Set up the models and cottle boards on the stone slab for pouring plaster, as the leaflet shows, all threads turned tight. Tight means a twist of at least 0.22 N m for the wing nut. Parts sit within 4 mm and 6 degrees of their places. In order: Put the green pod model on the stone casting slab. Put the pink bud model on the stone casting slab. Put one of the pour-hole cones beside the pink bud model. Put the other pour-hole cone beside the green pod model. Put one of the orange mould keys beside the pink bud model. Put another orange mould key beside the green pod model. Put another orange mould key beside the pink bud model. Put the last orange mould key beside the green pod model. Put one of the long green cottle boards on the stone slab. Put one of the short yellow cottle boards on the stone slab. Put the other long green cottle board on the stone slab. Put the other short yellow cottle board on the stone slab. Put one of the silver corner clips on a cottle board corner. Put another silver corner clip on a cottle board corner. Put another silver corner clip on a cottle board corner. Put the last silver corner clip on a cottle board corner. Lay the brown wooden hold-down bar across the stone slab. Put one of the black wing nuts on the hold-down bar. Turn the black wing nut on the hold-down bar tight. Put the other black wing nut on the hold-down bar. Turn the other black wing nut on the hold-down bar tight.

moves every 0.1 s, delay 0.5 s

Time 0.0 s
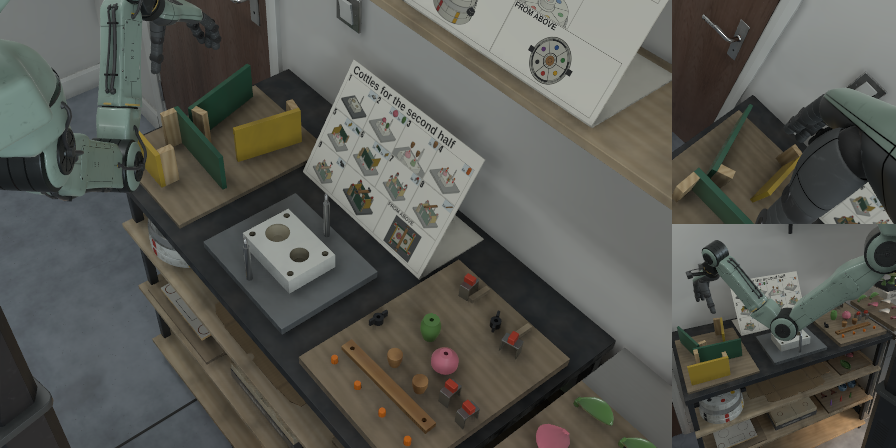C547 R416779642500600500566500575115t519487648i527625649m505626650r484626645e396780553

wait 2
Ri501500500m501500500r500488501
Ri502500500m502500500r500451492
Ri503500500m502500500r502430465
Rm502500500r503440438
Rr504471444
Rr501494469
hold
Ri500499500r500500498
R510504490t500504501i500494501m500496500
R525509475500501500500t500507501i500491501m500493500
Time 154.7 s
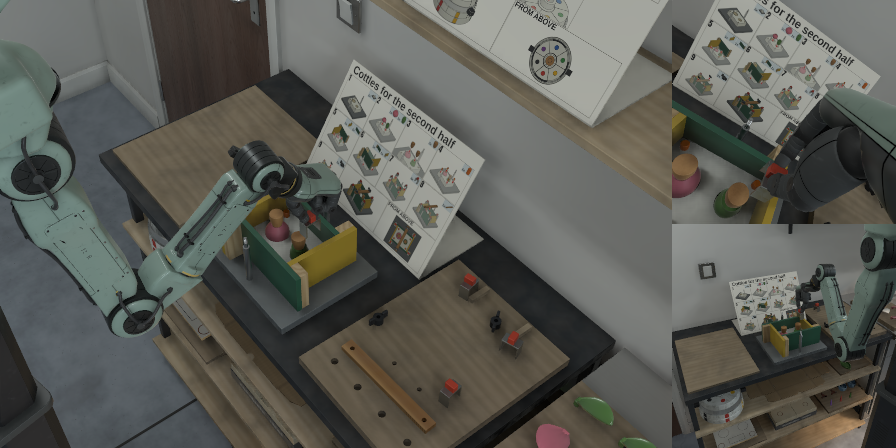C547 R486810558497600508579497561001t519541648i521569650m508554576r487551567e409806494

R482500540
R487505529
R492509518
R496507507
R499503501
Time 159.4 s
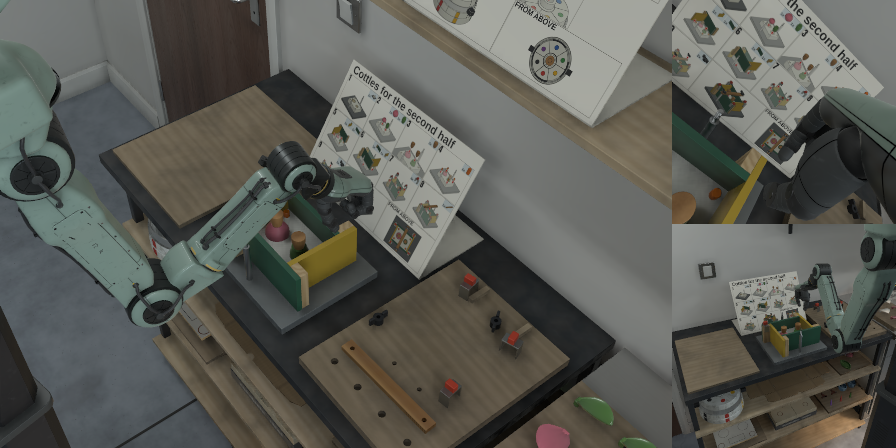C547 R507815551507600497573497568017t519531649i520582650m508552589r487548580e418804496

R544499473497497496500
R544500473497497496500
R544500474497497496500
R544500475497497496500
R544499476497497496500
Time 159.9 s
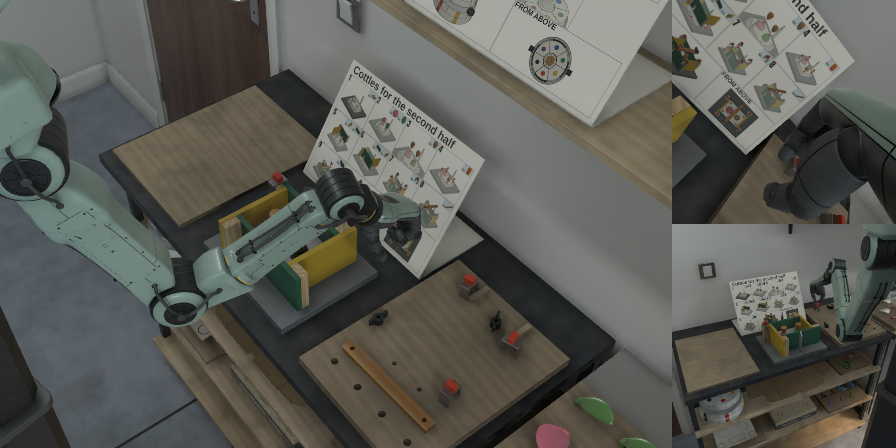C547 R531814533513599492569497572017t519531649i520582650m508552589r487548580e431800493

R545499475497497495500
R545501475497497495500
R544503476497497496500
R541509477498498496500
R534517481498498496500
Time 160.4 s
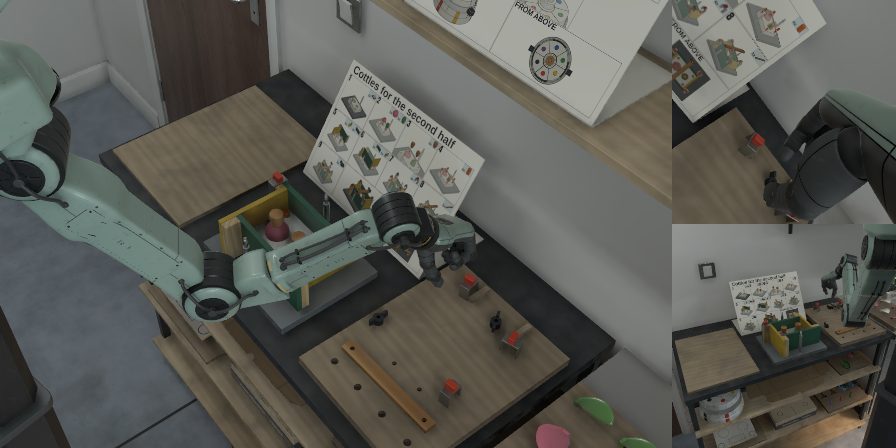C547 R556815518519597487564497577017t519531649i520582650m508552589r487548580e448791490

R526523486498498497500
R515527493499499497500
R505528498
R500518501
R499506502
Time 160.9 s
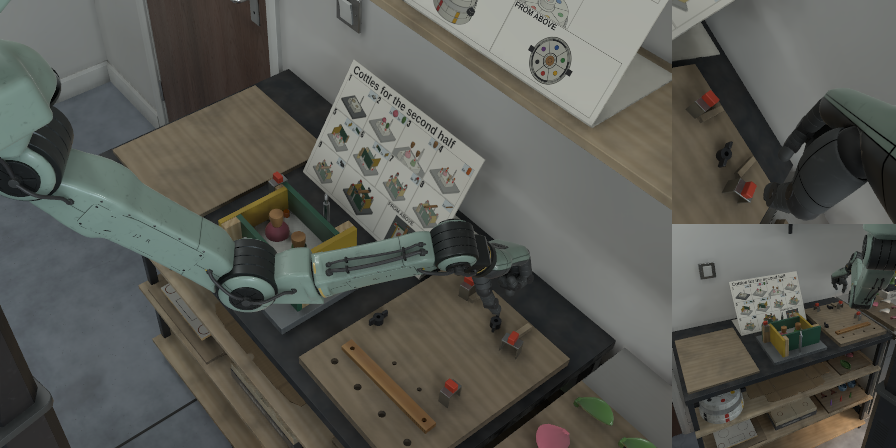C547 R580818504526595483560498580017t519531649i520582650m508552589r487548580e465777484

R499501502500499499500
R499500501
hold
R500502500
R500510500
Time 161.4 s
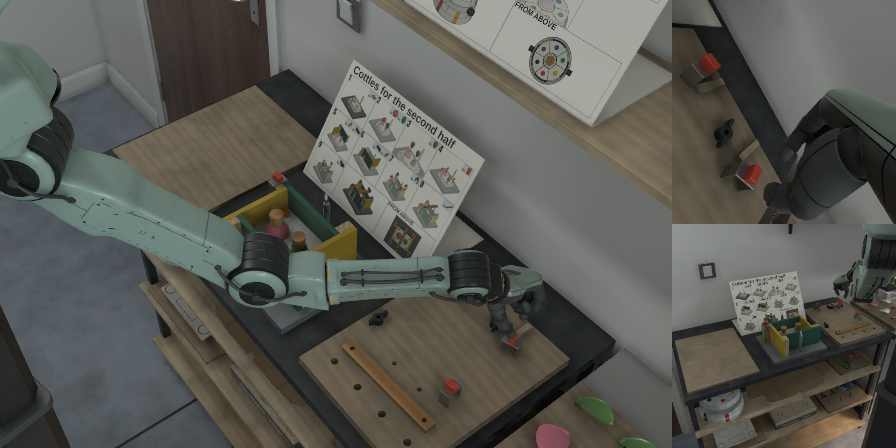C547 R587829501529594482559497581017t519531649i520582650m508552589r487548580e470772483

R500516500
R499517501
R499515501
R499512501
R500508500
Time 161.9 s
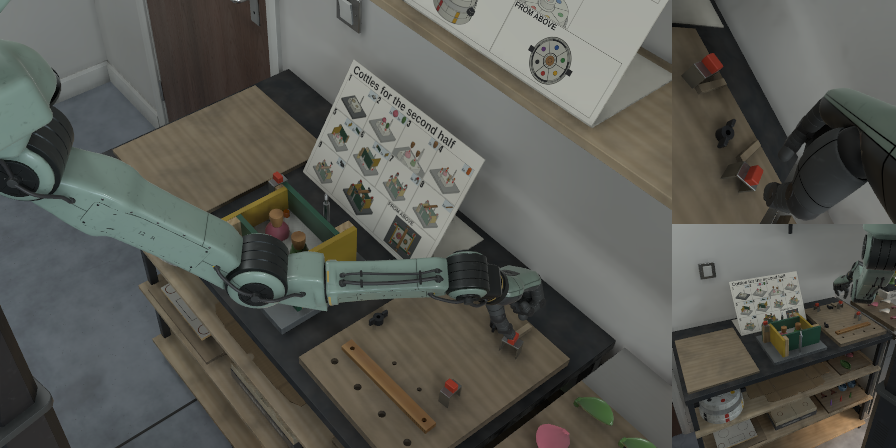C547 R586830501530594483558497582017t519531649i520582650m508552589r487548580e470772483

R500505500
hold
hold
Rt500502500i500497500
Rt500505500i500494500
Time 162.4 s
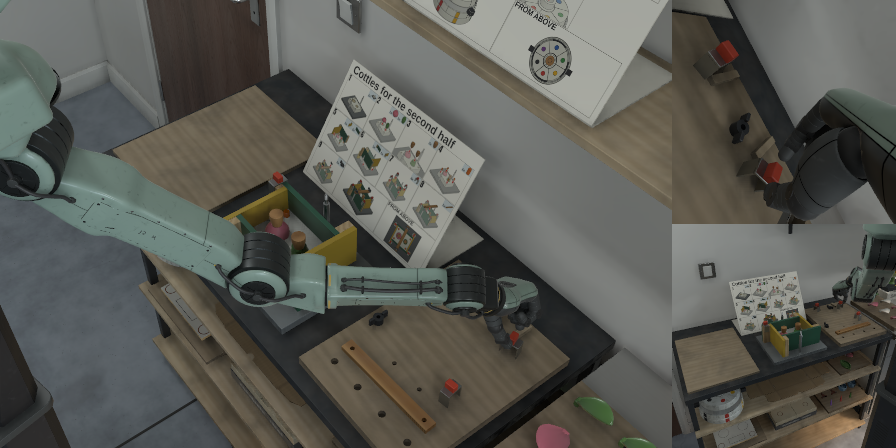C547 R586839501529594483558497582017t519531649i520582650m508552589r487548580e471771483

Ri500494500
Rt500504500i501493500
Rt500504500i501493500
Ri501496500
Rt500502499i500496498
Rt501506498i501493497m500500498r500500498
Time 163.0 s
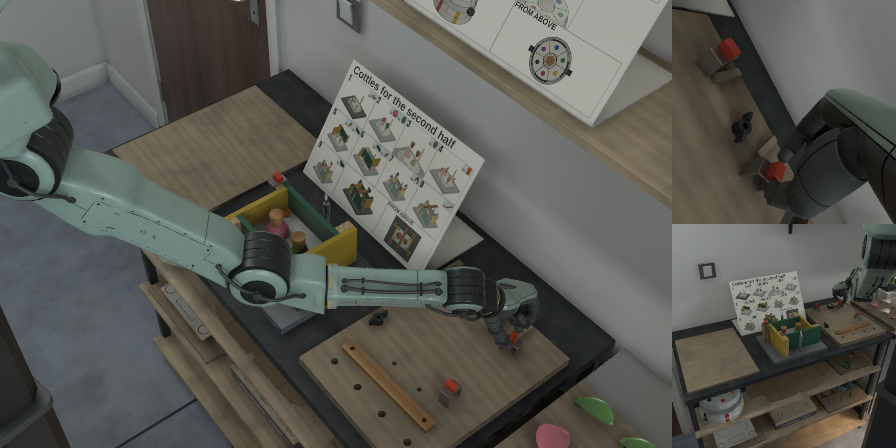C547 R586839501530594483558497582012t519534649i520578651m508552589r487548580e471771483

Rt501510497i502489496m500500496r500500496
hold
Ri501491498m500500496r500500496
Rm500500496r500500497
Rm500500496r500500497
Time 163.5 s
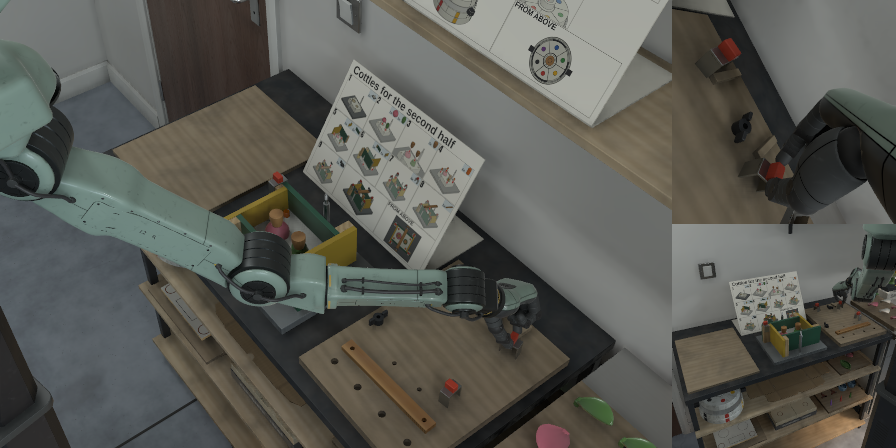C547 R586839501529594483558497582008t519536649i521573650m508553589r487548580e471771483

Rm500500496r500501497
hold
R500499500m500500496r500501497
R499494500
R499487500m500500497r500501497
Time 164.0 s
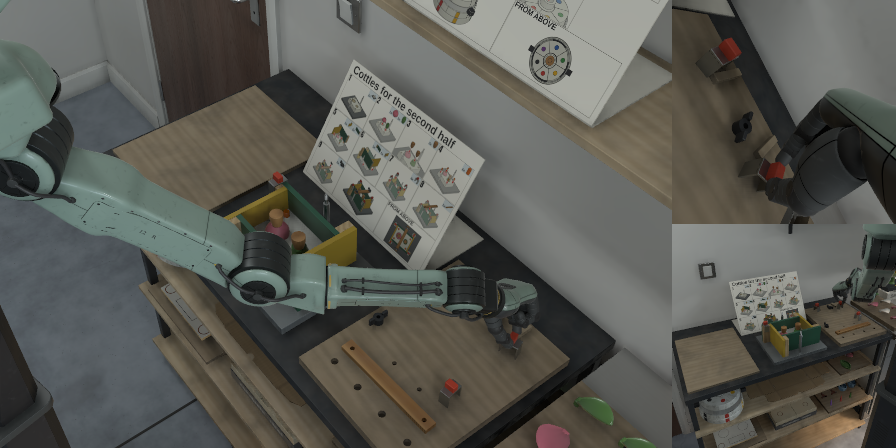C547 R586839501529594483558497582007t520536648i521572650m508553583r487548573e471771483

R500475500499501500500m500501497
R499464501500502500500
R493459504500503500500r500502499
R487459507500503500500
R479466510500503500500
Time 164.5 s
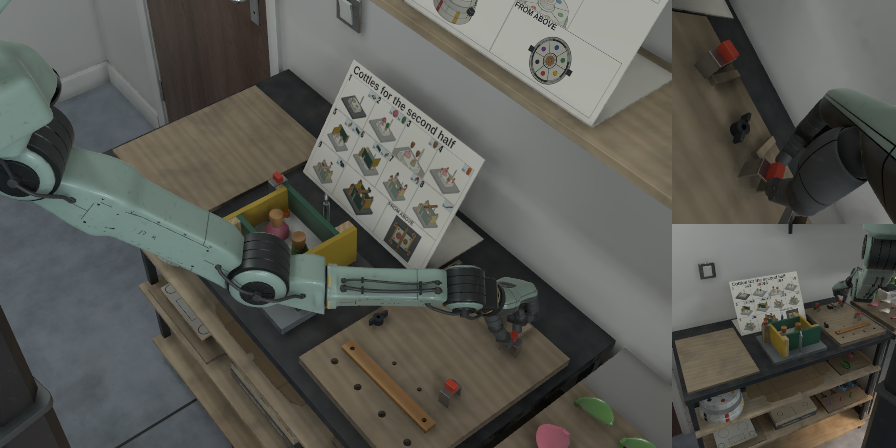C547 R586837501530594483558497582007t520536648i521572650m508553578r487550570e470772483

R471475513500503501500
R465482517500503501500
R460487520500503501500
R454493523500504501500
R451497524499504501500
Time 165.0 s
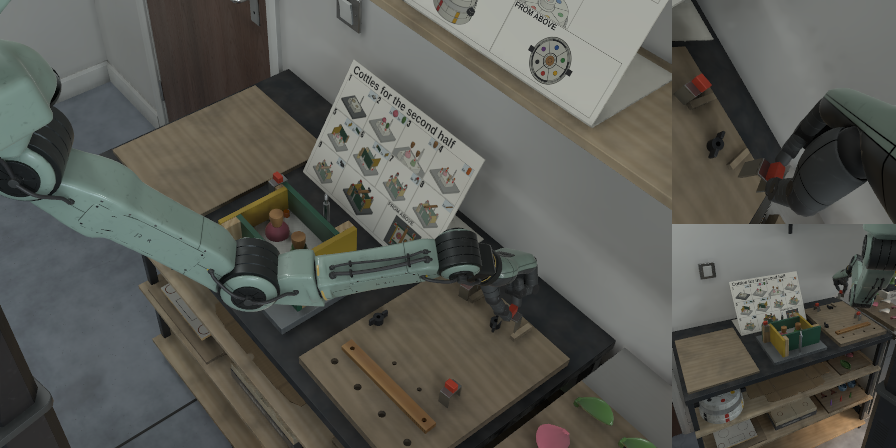C547 R580816504530594481562496579008t520536648i521573650m508554575r487552567e464778485

R450499525499504501500
R451500526500505501500
R453501528500505501500
R455501531500504501500
R457501535500504501500
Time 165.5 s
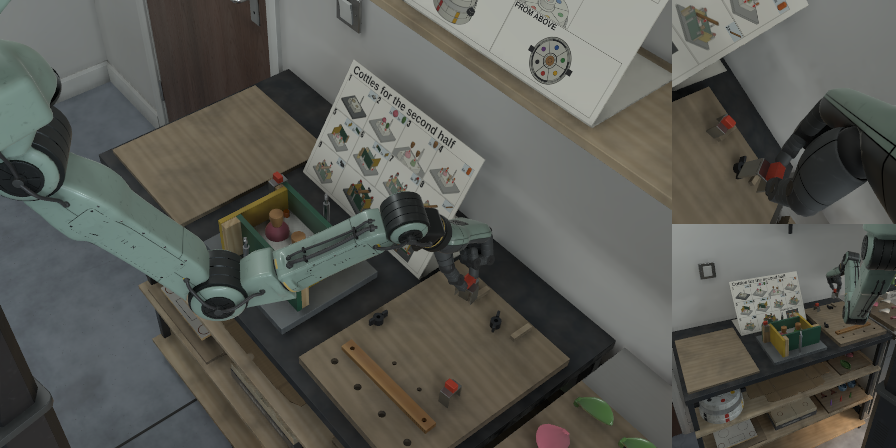C547 R560810513528594480566496575008t520536648i521573650m508554575r487552567e451789489

R459501538500504501500
R462501540500504501500
R464501542500504501500
R467500543500503501500
R470500540500503501500
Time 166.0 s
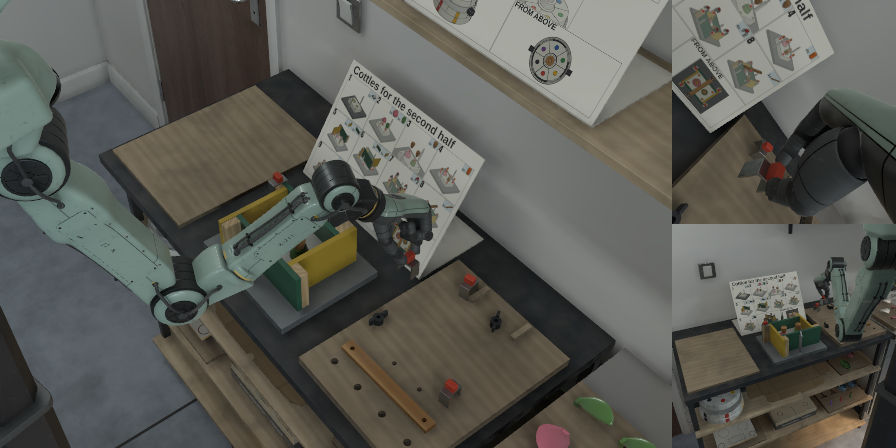C547 R533810529526594477573496569008t520536648i521573650m508554575r487552567e432800494

R475502534
R483507524500501500500
R490510514
R495506506
hold
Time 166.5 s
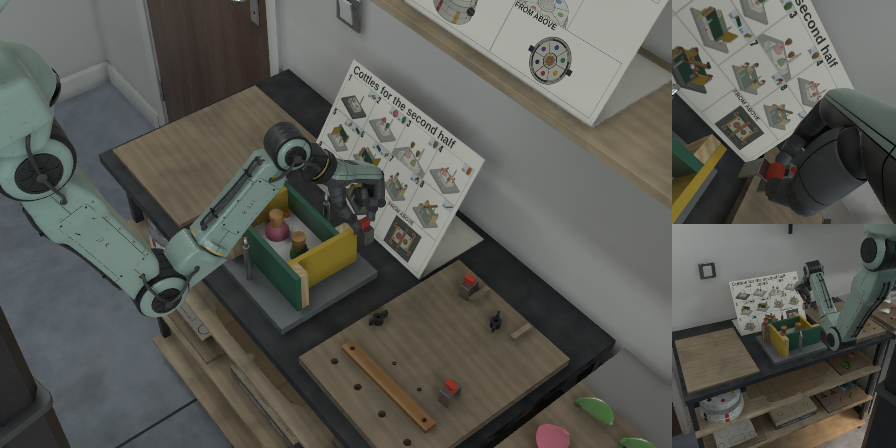C547 R513810551524594475578497563008t520536648i521573650m508554575r487552567e420803501

hold
R501500500
R501503500501502501500
R501505500501503501500
R501508500500502500500
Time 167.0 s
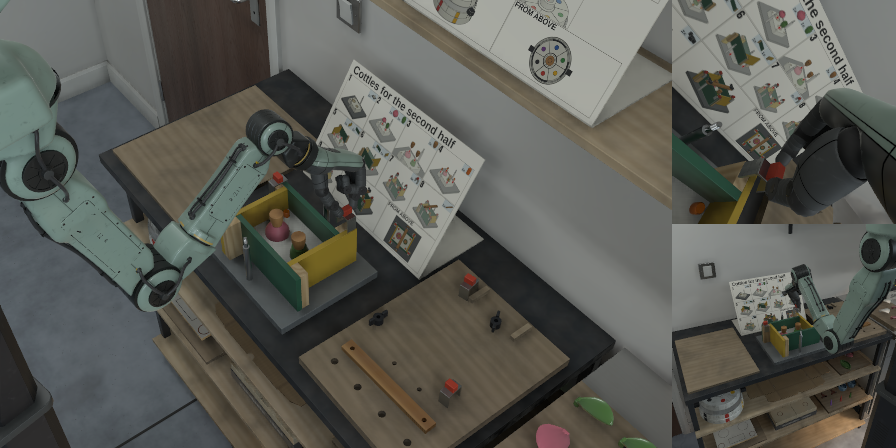C547 R506813561524594475579497562008t520536648i521573650m508554575r487552567e416803504

R500511500
R500514500
R500516500
R499514499
R500509499
